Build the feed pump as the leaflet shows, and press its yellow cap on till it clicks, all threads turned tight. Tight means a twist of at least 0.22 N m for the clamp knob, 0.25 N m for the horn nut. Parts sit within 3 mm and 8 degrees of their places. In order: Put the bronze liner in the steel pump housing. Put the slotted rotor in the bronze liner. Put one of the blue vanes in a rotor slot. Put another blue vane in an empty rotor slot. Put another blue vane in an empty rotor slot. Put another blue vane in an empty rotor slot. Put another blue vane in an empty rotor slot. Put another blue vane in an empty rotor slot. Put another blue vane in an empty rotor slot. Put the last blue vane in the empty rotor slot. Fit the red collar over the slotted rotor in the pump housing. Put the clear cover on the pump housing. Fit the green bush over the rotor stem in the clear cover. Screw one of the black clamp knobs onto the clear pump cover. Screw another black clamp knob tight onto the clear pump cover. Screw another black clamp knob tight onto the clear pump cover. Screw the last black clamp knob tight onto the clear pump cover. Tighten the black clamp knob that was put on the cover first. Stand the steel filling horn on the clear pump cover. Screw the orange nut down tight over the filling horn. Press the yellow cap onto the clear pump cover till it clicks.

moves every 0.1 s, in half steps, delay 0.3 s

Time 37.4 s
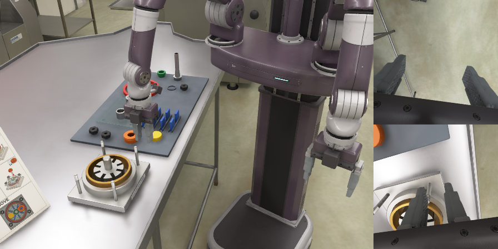C534 R460672496500600500594500465030e480551515 L579657422500600501580500440094e588536450

R500506502
hold
hold
hold
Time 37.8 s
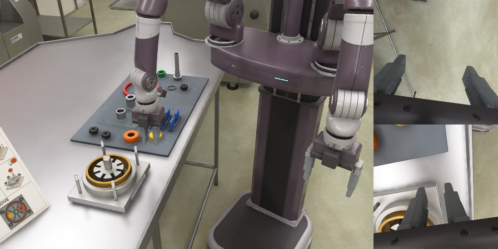C534 R464677498501600500595499470030e480554514 L578657422500600501580500440094e588536450

hold
hold
R498500500
hold
R500498502
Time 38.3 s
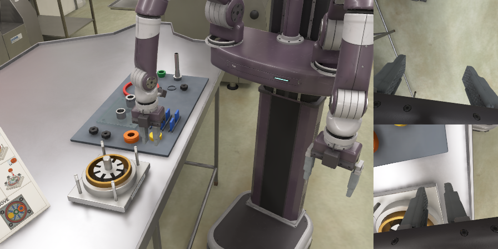C534 R464677498501600500595499470030e480554514 L579657422500600500580500440094e588536450

hold
hold
R502498502 B497499500
B489496501
B478491501
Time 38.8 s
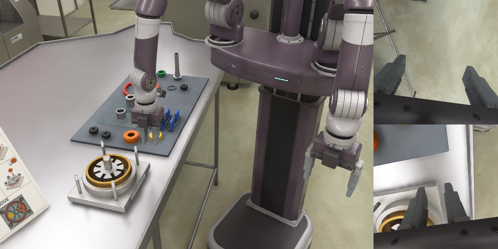C534 R463677498501600500595499470030e480554514 L579657422500600500580500440094e588536450

R503496508500500502500 B467487502
B458483502
B450480503
B444477503
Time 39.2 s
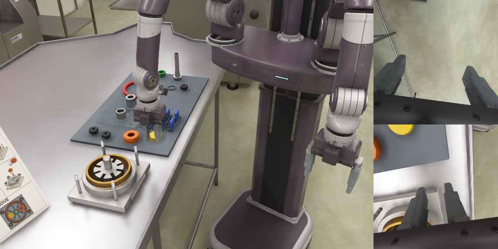C534 R465678504501600500595500470030e481554519 L581657428500600501580500440094e589536455

B442476503
B442476503
B443477504
B447479504
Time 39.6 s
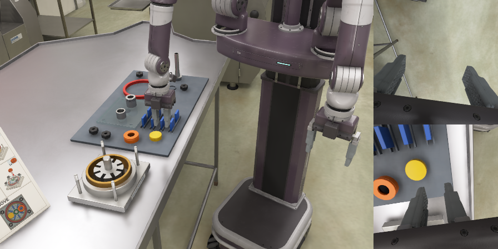C534 R472677527500600500596500471030e488554540 L588657452500600500580500440094e596536477

B453482503
B461485502
B471488501
B483493501
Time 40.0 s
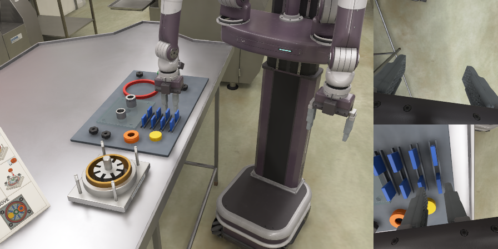C534 R479677551500600500596500472030e495554565 L596657478500600500581500441094e604536503

B493497500
hold
hold
hold
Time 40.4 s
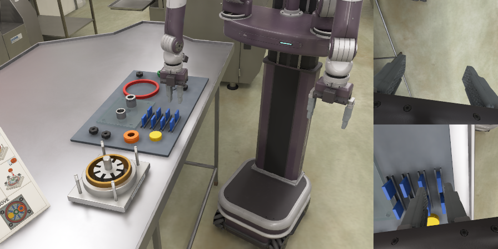C534 R482677563500600500596500472030e498554578 L600656490500600500581500442094e608536517

hold
R503498504500500500497
R502510498
R505524495500502500497
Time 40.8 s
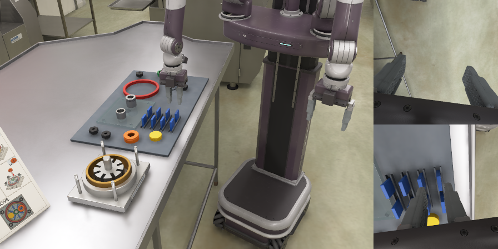C534 R482678562500600500596500472030e498554578 L599657488500600501581500442094e607536517

R507536493
R505540493
R504536497
R502526500
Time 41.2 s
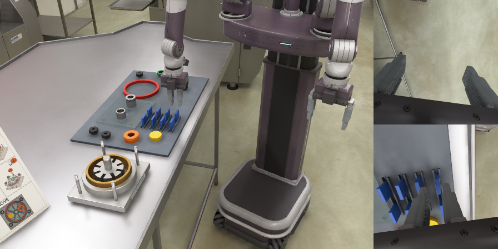C534 R483681561500600500596500471024e498557577 L599657489500600500581500442094e608536518

R502512502
hold
hold
R502498502498502500476
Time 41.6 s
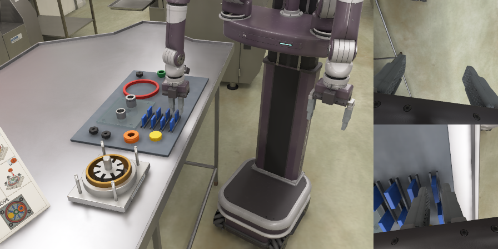C534 R483688560500600500596500471024e497564574 L599657489500600500581500442094e608536518

hold
R500498502500500500500
hold
hold
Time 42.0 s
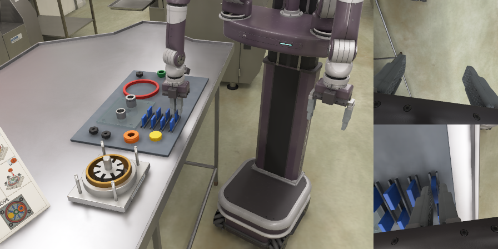C534 R484689560500600500595500470007e497564574 L599657489500600500581500442094e608536518

hold
R500482502
R498462500
R486440496500508500500
R473430490500518500500
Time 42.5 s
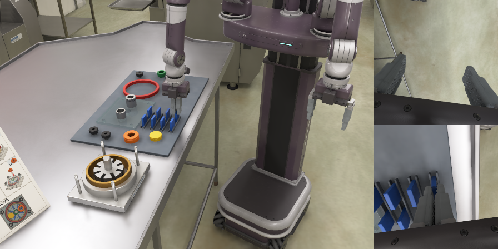C534 R483689560500600500596500470007e497564574 L599657489500600500581500442094e608536518

R456438482500526500500
R444456479500532500500
R439466476500534500500
R439470476500536500500
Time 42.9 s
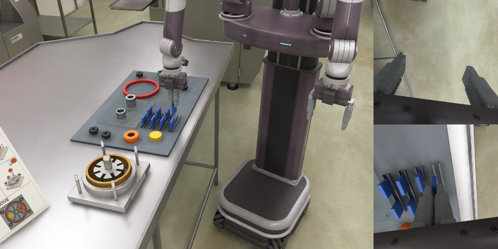C534 R480677559500600499593500464007e498555578 L599657489500600501581500442094e608536518

R439470476500536500500
R439468476500534500500
R437468476500534502500
R437468474500534502500
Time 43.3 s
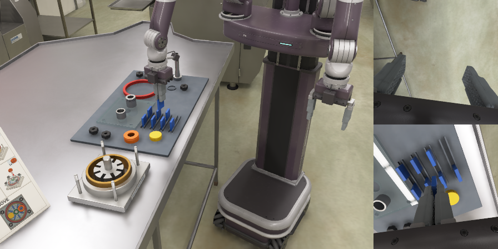C534 R467669554500600500581500442007e495553580 L599657489500600501581500442094e608536518

R439468474500534502500
R444472479500532500500
R456478484500524500500
R469484488500516502500
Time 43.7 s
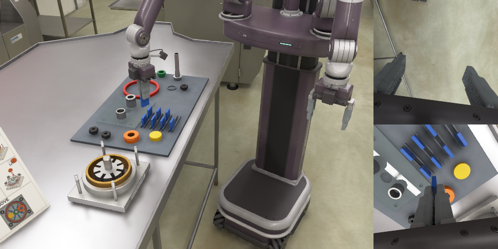C534 R454662548500600500563500423007e491556580 L599657489500600500581500442094e608536518

R485490494498508502500
hold
hold
hold
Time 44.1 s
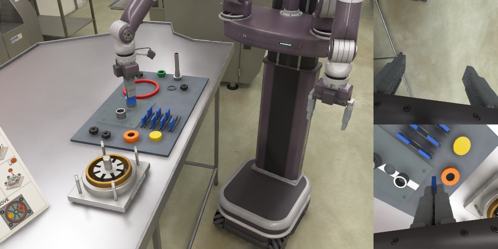C534 R443658543500600501548501412007e488560579 L599657489500600500581500442094e608536518

B501500500
B505502500
B514506499
B524510499
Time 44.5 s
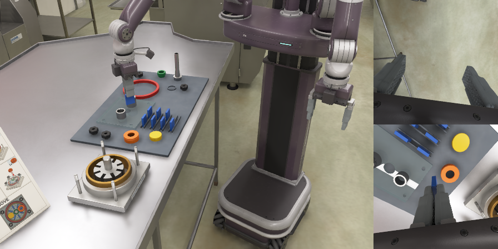C534 R443657543500600500547500412007e488561579 L599657489500600500581500442094e608536518

R501500492502500500500 B534514499
B542517498
B549519497
B553521498
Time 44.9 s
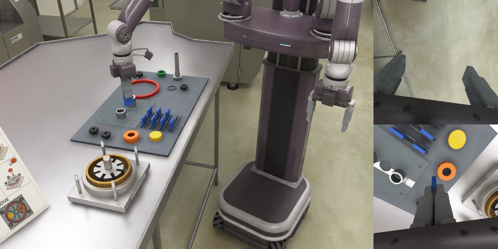C534 R441657539500600499547500412007e486561573 L598656484500600500581500441094e606536512

B557523498
B558524497
B558524497
B556522498
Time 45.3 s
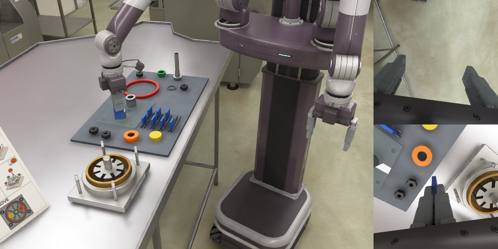C534 R435657517500600500546500411007e480561552 L591657461500600500581500441094e600536490

B553521498
B547519498
B540516498
B531512499
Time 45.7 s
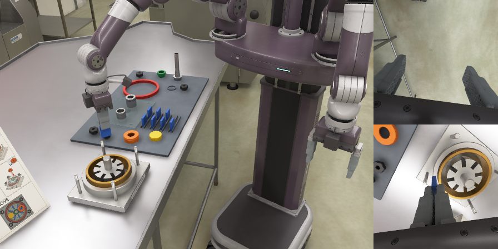C534 R428657491500600501545501411007e473561527 L584657435500600501580500440094e592536463

B522509499
L501496506 B512505499
hold
R501498506
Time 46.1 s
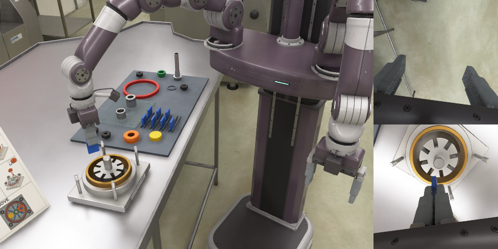C534 R423658473500600501545501411007e468560509 L578657416500600501580500440094e587536445

hold
hold
hold
hold
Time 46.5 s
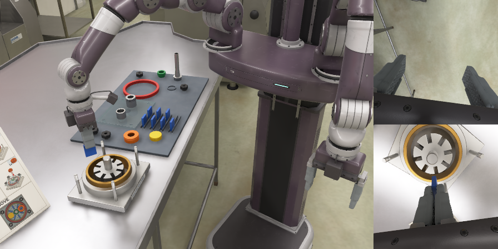C534 R422657471500600500545501411007e468560506 L577657413500600500580500440094e586536442

hold
hold
R502512502
R502530500500498500500
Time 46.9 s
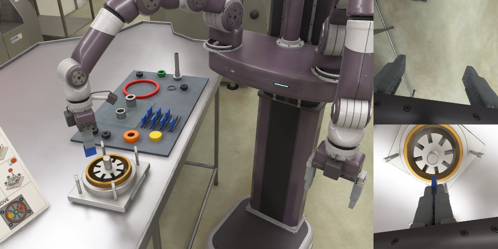C534 R422658471500600501545501411007e467561506 L577657413500600501580500440094e586536441

R502550498500496500500
R502560500
R502550502
R502532502
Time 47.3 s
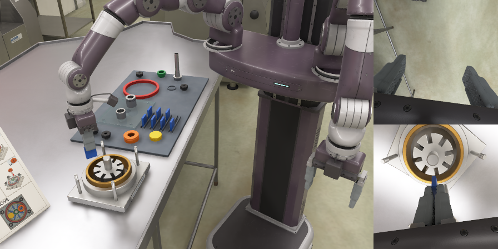C534 R422661471500600501545501411007e467563505 L577657413500600500580500440094e586536441

R502516502
hold
hold
hold
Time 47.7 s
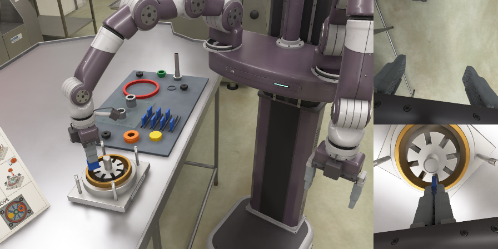C534 R422672470500600501546501411007e465571504 L577657413500600500580500440094e586536441

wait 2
R500500500498500500500
R500502500496500498500
R500504500
R500508502498500500500
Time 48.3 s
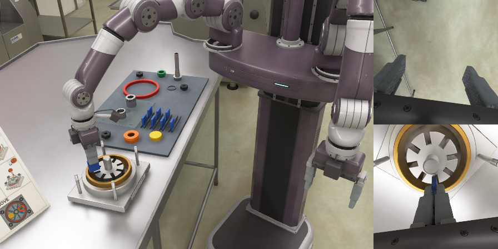C534 R422672470500600501546501411007e465572504 L577657413500600500580500440094e586536441

R502510502
R502508500
R502508500
R502508502
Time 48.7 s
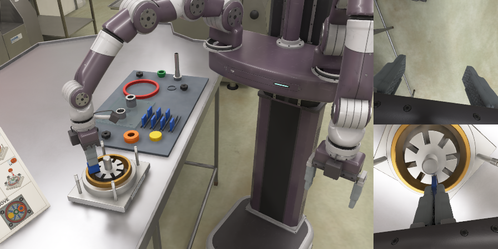C534 R422674470501600499546498411007e464573504 L577657413500600500580500440094e586536441

R502510502
R500510502
R500510502
R502508502
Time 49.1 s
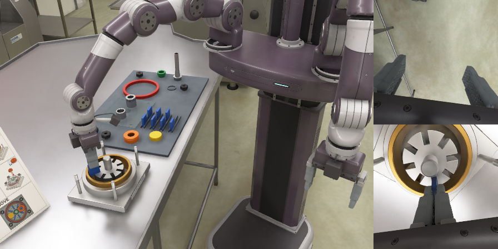C534 R422676470501600499546498411007e464575504 L577657413500600500580500440094e586536441

R502508502
R502510500
R502510500
R502510502
